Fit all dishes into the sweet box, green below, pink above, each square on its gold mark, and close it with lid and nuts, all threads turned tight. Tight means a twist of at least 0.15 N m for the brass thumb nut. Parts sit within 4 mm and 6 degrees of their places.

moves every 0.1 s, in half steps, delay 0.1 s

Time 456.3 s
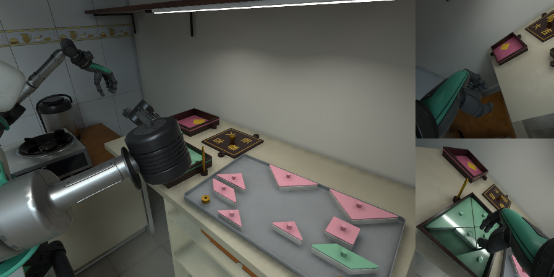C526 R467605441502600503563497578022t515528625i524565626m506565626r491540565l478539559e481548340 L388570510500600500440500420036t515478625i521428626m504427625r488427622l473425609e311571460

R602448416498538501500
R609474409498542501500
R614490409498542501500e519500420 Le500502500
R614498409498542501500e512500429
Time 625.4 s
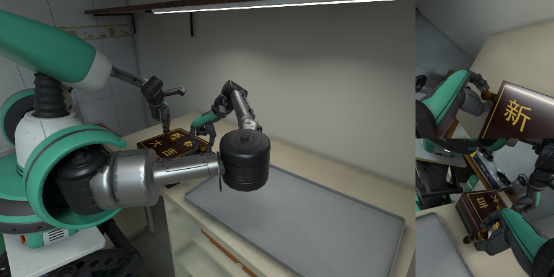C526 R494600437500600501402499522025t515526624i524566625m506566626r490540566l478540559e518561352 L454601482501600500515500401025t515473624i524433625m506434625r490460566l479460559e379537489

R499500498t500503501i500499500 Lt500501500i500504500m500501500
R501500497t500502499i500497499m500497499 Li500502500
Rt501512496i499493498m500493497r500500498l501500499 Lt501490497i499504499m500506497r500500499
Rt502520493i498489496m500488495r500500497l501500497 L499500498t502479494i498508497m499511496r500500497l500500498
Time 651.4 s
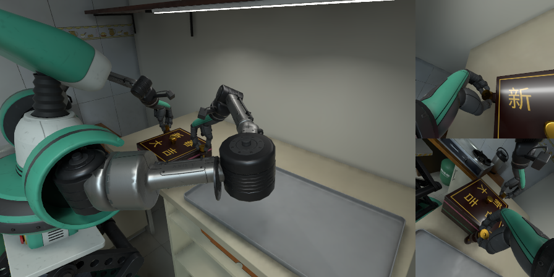C526 R494600437500600499437501578018t515530624i524560625m506565625r490542556l478542551e519557337 L453601483499600500451500413018t514470624i524436625m505438625r490459556l478459551e361543491

R500498500502604499500r500501499 L500498500499604498500
R499498498502598499500 L500498500499598498500
R499498498500596500500e495470496 L500498500499596498500
R500500500500596500500 L500498500501596497500
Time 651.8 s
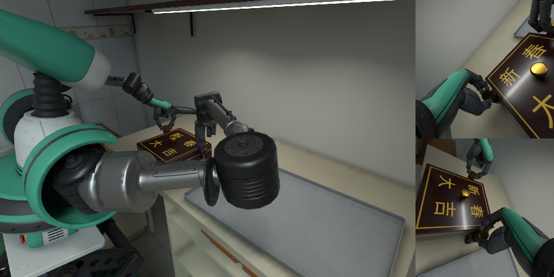C526 R493600437500600500496500600017t515531624i524560625m507566625r490543556l478542551e517553331 L453602483499600500408499460018t514470624i524436625m505438625r490457556l478458551e349550491

R500500500499598498500 L500498500501596497500i498516495m501510496
R499498498499598498500 L500498500500596500500
R501498497497600499500 L500498500500598500500
R501498497497606499500e484464597 L500498500500604500500
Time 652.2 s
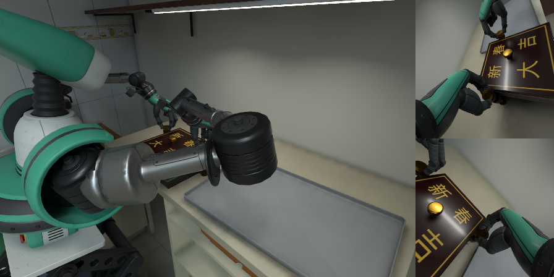C526 R493600438499600501561500579017t515531624i524561625m507566625r490543556l478542551e517547338 L453602483499600500404499528018t515470624i524436626m507438625r490457556l478458551e347554491

R501498497496608498500 L500498500500608500500
R501498497496592498500e472470592 L501498497500592500500
R500498496496572498500 L501498497500572500500
R499498494496562498500e477486557 L499498498501562502500
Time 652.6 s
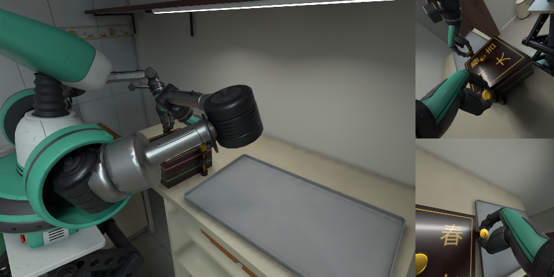C526 R494600438499600501598500522018t516531624i524561625m507566625r490543556l478542551e513541357 L454602483501600500444500583018t515470624i524436626m507438625r490457556l478458551e359556494

R500498496497556499500t501518494i498490497m499489496e474478547 L499498498501556502500t502481494i497512496m499508497
R498498497497534499500t500506499i499496499m500496499 L499498498501534502500t501494499i499504499m500503499
R497498495498510501500t499500500i500501500m500501500 L499498498501510502500t500501500i500499500m500499500
R497498495498498501500t500499500i500501500m500501500 L499498498501498502500t499501500m500499500
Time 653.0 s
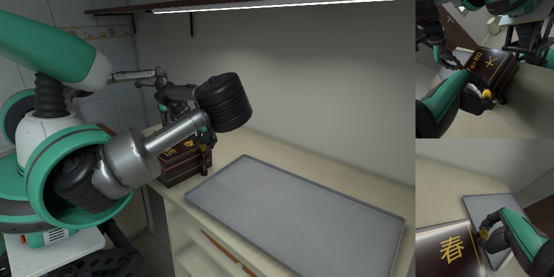C526 R494600438500600501600500491019t516530624i524561626m507566626r490543556l478542551e509537366 L454602483501600500472500596020t516471624i524435626m507437626r490457556l478458551e369556495

R497500495498492501500t500498500i500501500m500502500 L497498499501492502500t499501500i500499500m500498500
R498500497498478501500t500498500i499501500m500502500 L497498499500478500500t499502500i500498500m500498500
R498500497498460501500t499495500i499506500m500504500r500499501l500499501e511496466 L497500499500460500500t500505499i500495499m500493499r500501501l500501501
R498500497498430501500t499496500i499507499r500497503l500500503 L497500499500432500500t500504499r500503503e438494492
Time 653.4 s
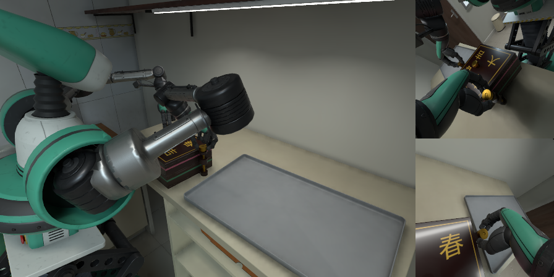C526 R494600438499600501600501502024t516528624i524565626m507569626r490543556l478542551e510538365 L454601483500600500461500592025t515473624i524433626m507435626r490457556l478458551e367556495

R498498497500406500500i499506499m500500499r500498506l500499504 L497498499500406500500t500502500i500498500m500496500r500502506l501502505
R498498497502394499500i500502499l501497504 L499496498499394498500l501501504
R500500496503392501500r500500503l501498505 L499498498499392498500m500501500r500500503l501501506
R501500497501396502500i500499500r500500502e515538406 L499498498499398498500r500500502e449488483
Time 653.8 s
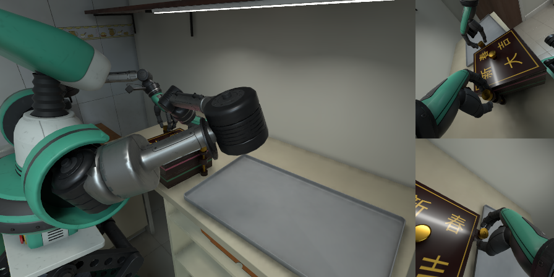C526 R493600437500600500577500563031t515524624i524571625m507571625r490540562l478539556e514540349 L453602483499600500413499549032t515476624i524430626m507429625r490460562l479460555e353556493

R502500499501402502500r500500502 L499498498499404498500r500500502l500501503
R502498499503404501500r500500502l500500502 L499498498500406500500r500500502
R502498499503406501500r500500502 L499498498500406500500r500500502l500500501
R503498498503406501500r500500502 L501500497502406499500r500500502
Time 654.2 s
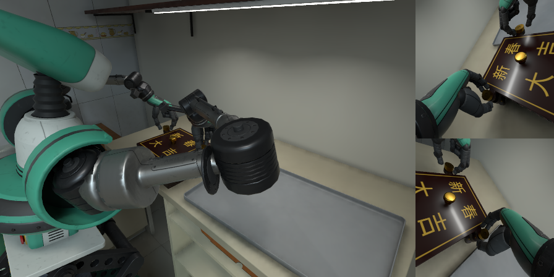C526 R493600437500600499517501598031t515524624i524570625m507570625r490540564l479539559e516548333 L453601483500600499402499480031t515476624i524430626m507430625r490460564l478461559e345553490

R504500500501406502500 L501500497503406501500
R504500500501404502500 L500500500501404502500e572458509
R503500501501400502500e510540545 L500500500501398502500
R503500501501394502500 L500500500501394502500
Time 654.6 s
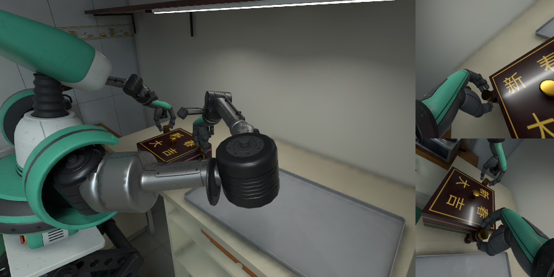C526 R494600436501600500451501587031t515524624i524570625m507570625r490540566l478539560e518554333 L453602482500600499437500423031t515476624i524430626m507430625r490460566l478461559e354548492

R502502499499392503500e503524581 L502500499501392502500e614462497
R501498502499396503500t500502500i500498500m500498500 L502500499501396502500t500497500i499505500m499503500
R500498500499414503500t500504500i500496500m500496500 L501498497501414502500t500495500i499506500m499505500
R498500501498438501500 L499500498499440503500i500507499e561482486
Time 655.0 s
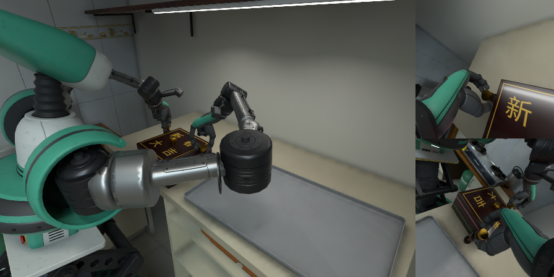C526 R494600437500600501405499531029t515525624i524569625m507569625r490540566l478539560e519560348 L453601482501600500506500400028t515475624i524432626m506432625r490460566l478461559e375540491

R497500499499468498500t500504500i500496500m500496500 L499498498499468503500t500496500m500505500
R499498498t500503500i500496500m500501500 Lt500499500i500501500m500499500
Rt500498500 Lt501490497i499505498m500504498r500500499l501500499
Ri500496500 Lt502481494i498511497m500509496r500500497l501500497
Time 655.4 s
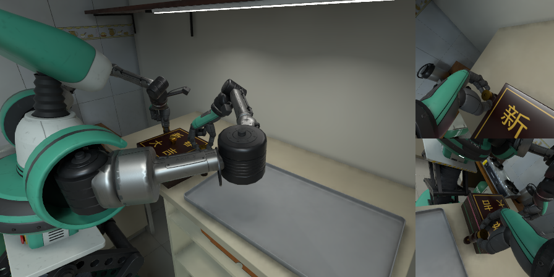C526 R494600437500600500401500511023t515528624i524564625m507567625r490540566l478539560e518561355 L453601482501600500527500404023t515472624i524435626m506434625r490460566l478461559e383538489

Rt500505499i500499500m499497500 Lt503475491i497515495m500513495
Rt501514496i499495498m499493498r500501498l501500497 Lt503477492m500511496r500500497l501500497
Rt501520494i499492497m499491497r500500497 L499498498t502484495i498511497m500507497r500500497
Rm500492497r500500497 Ll500500498
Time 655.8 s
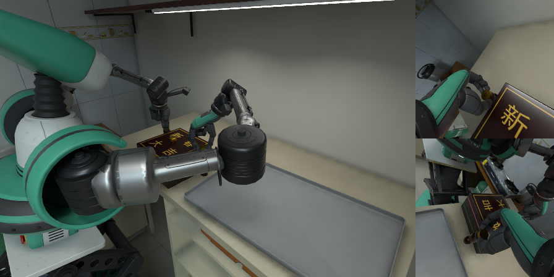C526 R494600437500600500401500511020t515530624i524563625m506566625r490541564l479539558e518561355 L453602482500600500526500404019t515470624i524435625m506436625r490460562l479461556e383538489

Rm500492497r500500497l501500497 Lr500500497l500500498
Rr500500497 Ll500500498
Rr500500497l500500498 Lr500499497l500499498
Rr500500497l500500498
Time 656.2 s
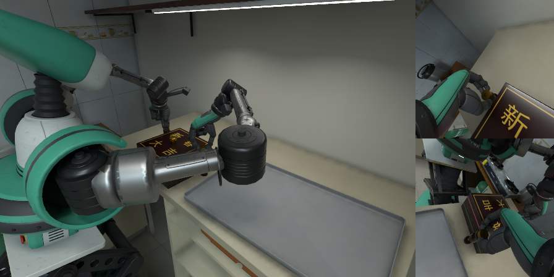C526 R494600437500600500401500511019t515530624i524562625m506566625r490540561l479539555e518561355 L453601482500600500526500404019t515470624i524435626m506436625r490460559l479461553e383538489

R497498499500508500500 L499498498500508500500
R497498499500528500500r500501498l500501498e504494475 L499498498500528500500r500499499l500499499
R497498499500546500500 L497498499500546500500
R497498499500556500500 L497498499500556500500
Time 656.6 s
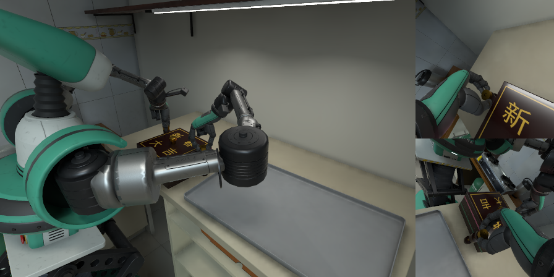C526 R494600437500600500403500524019t515530624i524562625m506566625r491541558l479540553e518560353 L453601482500600500514500401019t515470624i524435626m506436625r490459557l478459552e381538489

R497500499501558502500t502517495r499501499l500501499 L498498501500558500500t502482494i498513496m499508497r499499499l500499499
R497498499501558502500e502490448 L500498500500558500500t502479492i497514495m499509496e442508503
R497498499500558500500 L498498501502558499500t502479493m500509497r500499499
R497498499500558500500r500501499l500501499 L498498501502558499500t502482494i498512496m500507497r500498499
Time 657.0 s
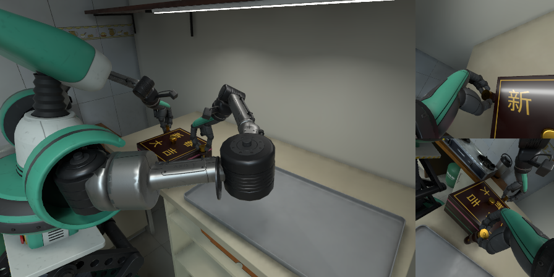C526 R494600437500600500424500565019t515530624i524562625m506566625r490542557l478541552e519559340 L453602482500600500467500406018t516470624i524436625m505437624r490458556l478458551e367541491

R498498501500556500500t502518495i498493498m500491497 L498498501499556498500t501483495
R498498501500556500500r500501499 L498498501499556498500t501480493i498513496m500507497r500499500
R498498501500558500500t503519494i498492498m499490497e495482468 L498498501500558500500i497512496
R498498501500558500500t503520493m499490496 L500496500502558499500
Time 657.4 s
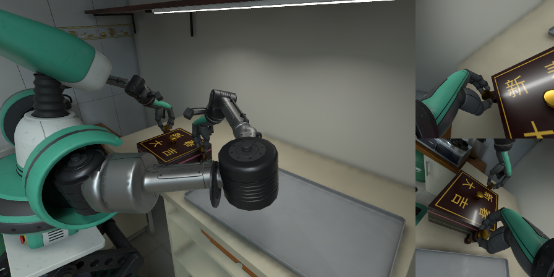C526 R494600437499600500452500588019t515530624i523562625m507566625r490543556l478542551e518557335 L453602483500600500436500423018t516470624i525436625m505437624r490457556l478458551e357545492

R498498501500558500500i499492497m499489496 L500496500500558500500t501478492i497514496m500509497e455520494
R500498500500558500500t504521493 L499496503499558498500
R500498500500558500500t505524491i498491496m500488495 L499496503499558498500t500485495i498511497m501506498
R500500500499558498500t505525491i498490497m500487495 L501498502502556499500t499482494i498512496m501506497
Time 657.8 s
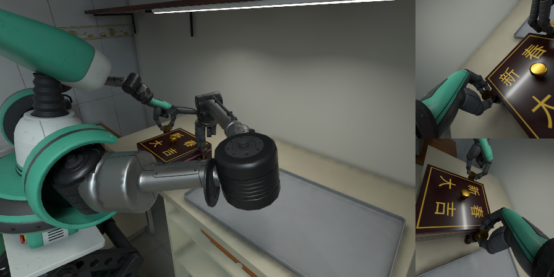C526 R494600437499600500492500600018t513531624i524561625m506566625r490543556l478542551e517553331 L453602483500600500410500457018t517470624i524436626m505437625r490457556l478458551e348550491

R500498500499560498500t506524491e496476514 L501498502502556499500t499479492i498514495m501507496
R500498500500560500500t507524491m499486494 L500498500500558500500t499476491i498515495m500508496
R500500500500554500500 L500496500500552500500
R502498499500538500500t510524491 L502496499500538500500t498477491
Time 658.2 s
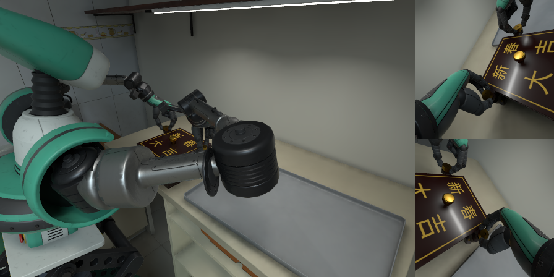C526 R493600437500600500533500594018t510531623i524561625m506567625r490543556l478542551e517549333 L453602483500600500400500496018t518469624i525436626m506437624r490457556l478458551e345553490

R502498499500526500500 L502496499500526500500m500509496
R502500499500496500500 L500498500500496500500
Rt512524491
hold
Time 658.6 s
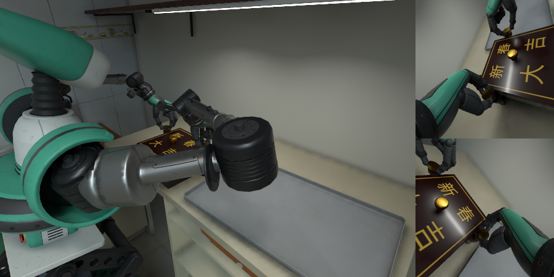C526 R493600437500600501540499591017t511531623i524561625m506566625r490543556l478542551e517548335 L453602483500600500400500505018t517469624i525436626m506437624r490457556l478458551e345554490

R500500500
Rt512524491i497490496
L502498499500504500500
L500496500500520500500t497477492
L501494502500538500500
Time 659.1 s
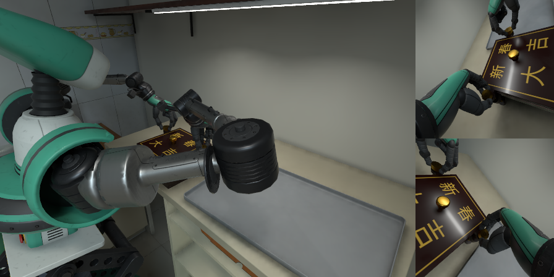C526 R493600437500600501540500592018t512531624i524561625m506567625r490543556l478542551e517549335 L453602483500600500400500505018t517469624i525436626m506437624r490457556l478458551e345554490

Rt513525490 L501494502500548500500
L500494500500550500500
L502496499500550500500
L502496499500550500500e528498509
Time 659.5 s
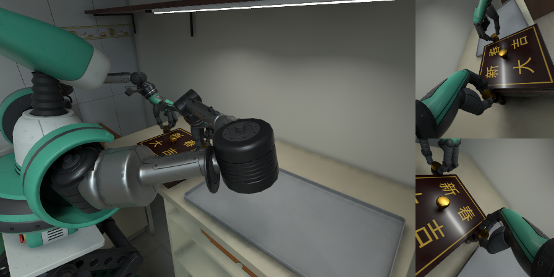C526 R493600437500600501540500592018t512531624i524561625m506567625r490543556l478542551e517549335 L453602483500600500406500535018t518469624i525436626m505437624r490457556l478458551e348555491

L502494499500550500500t494477491m501508497
R500500500500500500500t514525490 L500500500500500500500
L499500498
hold
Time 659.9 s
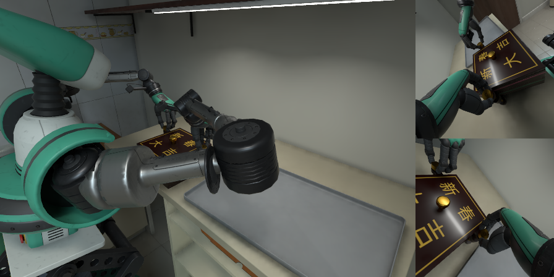C526 R493600437500600500539500592018t512531624i524561625m506566625r490543556l478542551e517549335 L453602483500600500417500555017t519469624i525436626m506438625r490457556l478458551e352555493

R500500500
hold
R500500500500500500500 Lt494478491
Rt499517493i498490496m500485493
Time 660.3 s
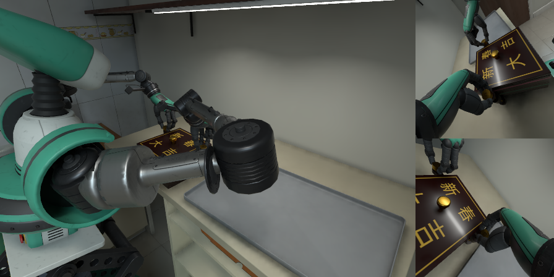C526 R493600437500600501539500592012t524536622i524560624m505566625r490543556l478542551e517549335 L453602483500600500414500550018t517469624i525436626m506437625r490457556l478458551e351555492

Rt492507497i499493497m501489496
hold
hold
Rt494502499i499495498m500491496l500500501 Lt496487496i498509497m500505498
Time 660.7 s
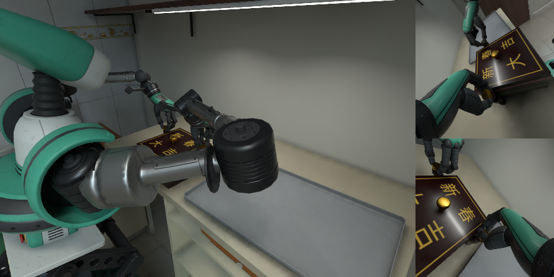C526 R493600438499600501539499592000t527549618i523558623m506565624r490543556l478542551e517549335 L453602483500600500414500550018t517469624i525436626m506437625r490457556l478458551e351555492

R502498492500502500500t493492503i499501500m500496498r500498502l500500502 Lt500499500i500501500m500501500
Rt491480506i500508501m500502500r500498507l501498504 Lt500501500i500499500m500499500
R503500494500496500500t490475507i501511502m500504501r500499505l501498505 L502498499500496500500t499501500i500499500m500498500
R503502494499478498500t489474507i501510502m500504501r500499504 L501498497500478500500t499502500i500499500m500498500
R505502497499458498500t489491503i500500501m500501500r500500505l500499505 L501496497500458500500t497497500i498505499m501502500r500503510l501503509
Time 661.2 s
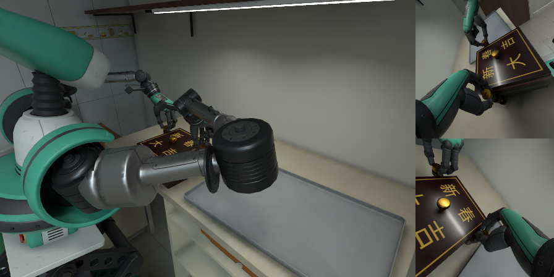C526 R493600438499600501538499592017t524536622i523565625m506569625r490541561l479540555e517549335 L453602483500600500413500549021t518471624i525434626m506436625r490457556l478458551e351555492

R503498498500448500500t496502500i500495500m500499500 L499496498500448500500t499489497i498508498m500505498r500503508l501503507
R503498501500450500500i500493500m500499500r500500503 L497496499500450500500t500485496i498509497m500507497r500501502l501501502
R501498502500468500500i500494500 L500496500500468500500t502483495i498509497m500507497
Ri500498500m500499500 Lt504481494i498511497m500508497
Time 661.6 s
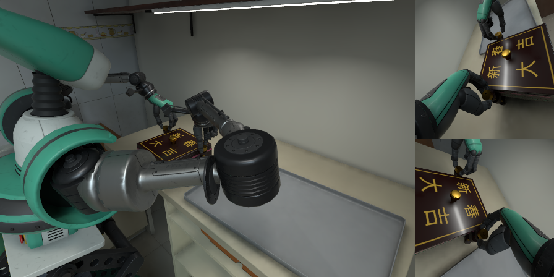C526 R494600437500600500506500600025t515527624i524565626m506569625r490540566l478539560e517552331 L453601483500600500402500519019t514470624i525435626m506436625r490459563l479461557e346555491

R502498499500498500500t501510498i499496498m500495498r500500499l501500499 Lt506479493i498511497m500509497r500500497l500499498
Rt502516496i499493497m500492497r500500497l501500497 Lt506476492i498513496m499510496l500499498
Rt501512497i499495498m500495498 Lt506474490i497514495m499511495r500499497l500499498
R500498500t501512497i499493498m500495499r500500497l501500497 Lt507474490l500499498
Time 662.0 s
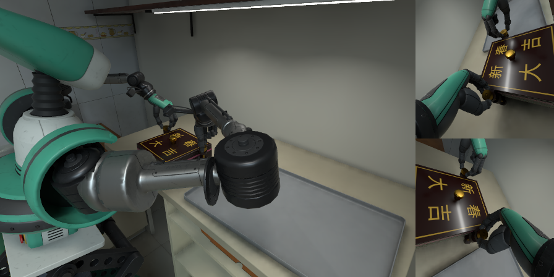C526 R494600437500600500501500600020t515530624i524563625m506566624r490540565l479539559e517553331 L453601483500600500401500513018t514470624i525436625m506437625r490459559l479459554e346555491

Rt501515495i498492497m500494498r500500497l501500497
Rt501518494i498490497m500493498r500500497 Lr499499499l500499498
Rr500500497l500500498
Rt501519494m500493497r500500497l500500498
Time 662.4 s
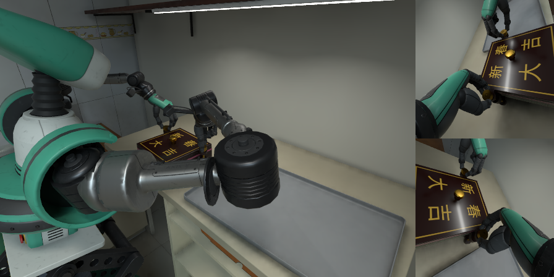C526 R494600437500600500501500600019t515530624i523562625m506566624r490540561l479539555e517553331 L453601483500600500401500514018t514470624i524436625m506438624r490458557l478458551e346555491

Rt502522492i498488496m499491496l500500498 L500498500500502500500
Rt502525491i498487496m499489496r500501498l500501498 L500498500500518500500
L500498500500536500500
Rm500490496 L500498500500546500500e516494507
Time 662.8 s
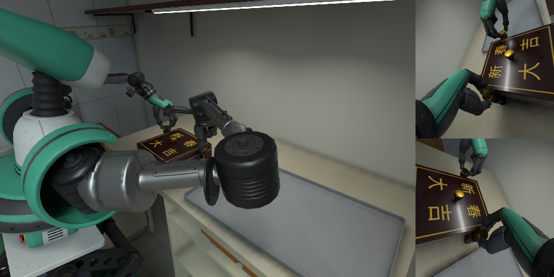C526 R494600437500600500501500600018t515530624i523562625m506565624r490540558l479540552e517553331 L453601483500600500402500522018t515469624i524435626m506438624r490457556l478458551e347555491

Rr499501499l500501499 L502498499500548500500
L501498497500548500500t503482494i498513496m500505498r500499499
L500498496500548500500t501480493i498515496m500505498
Rr500502499l500501500 L498498497500548500500t499477492i498516495m500505498
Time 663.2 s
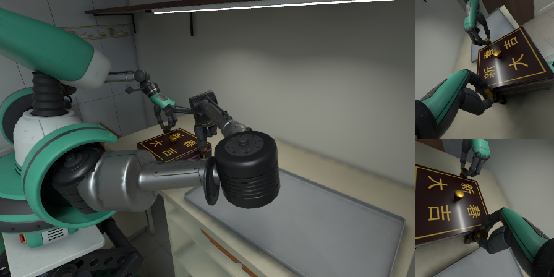C526 R494600437500600500501500600018t515530624i524562625m506565624r490541557l478541551e517553331 L454601483500600500413500550018t521470624i524434626m505440624r490457556l478458551e351555492

L498498497501550502500t497475490i498518494m501506497
L499498494501550502500t495476491
L499498494501548502500t493477491
L496498493500536500500t490477491m501504498
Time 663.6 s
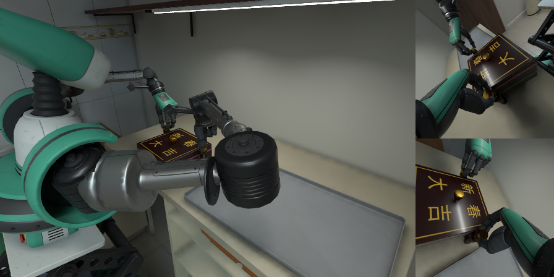C526 R494600437500600500501500600018t515530624i524561625m506565624r490543556l478542551e517553331 L454601484501600500439500579015t525468624i524434626m505442623r490457556l478458550e361556494

L494498494498526501500e520496502
Re500494500 L494498494499520503500t488477491e519492501
R499498498 L499498498500498500500e497500499
Lt486477491e490502499
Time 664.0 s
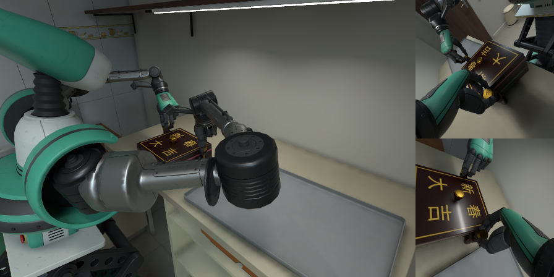C526 R494600437500600500501500600018t515530624i524562625m506565624r490543556l478542551e517553331 L454601484501600500452501588015t526468623i524434626m505442623r490457556l478458550e364555494

hold
Lt485477490
hold
R499498498500502500500t502522492i499490496m500492497l500500499 Lt484476490
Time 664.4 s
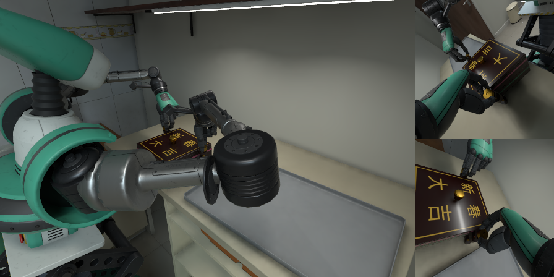C526 R494600437500600500501500600018t515530624i523562625m506565624r490543556l478542551e517552331 L454601484502600500448501585015t525468624i525434626m505442624r490457556l478458550e362556494

R499498498500518500500t501517494i499492497m500494498
R498498501500536500500
R498498501500546500500m500493497
R500498500500548500500
